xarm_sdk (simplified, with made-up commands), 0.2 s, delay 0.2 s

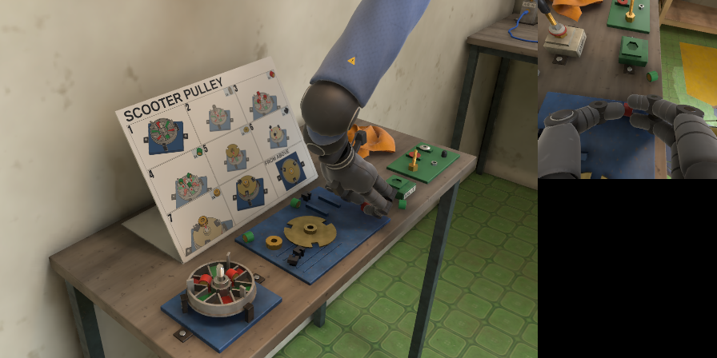R 594 -213 27, -9 -57 -82, -100 3 9, 5, tips 0 -16 158, 15 9 159, -15 15 160. Base. Camera 194 655 642, 52 -68 -51, -79 -61 1
arm.set_servo_cartesian([593.8, -213.1, 26.9, 173.8, -34.8, -88.2])
arm.set_gripper_position(29)
arm.move_thumb(0.0, -15.7, 158.3)
arm.move_index(15.2, 9.0, 159.3)
arm.move_middle(-15.2, 14.8, 159.8)
base.move(0.0, 0.0, 0.0)

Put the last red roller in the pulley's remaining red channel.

arm.set_servo_cartesian([594.4, -213.2, 33.0, 173.8, -34.8, -88.2])
arm.set_gripper_position(9)
arm.move_thumb(0.0, -13.6, 157.4)
arm.move_index(15.2, 8.0, 159.2)
arm.move_middle(-15.2, 12.8, 159.0)
base.move(-0.1, 0.0, 0.0)
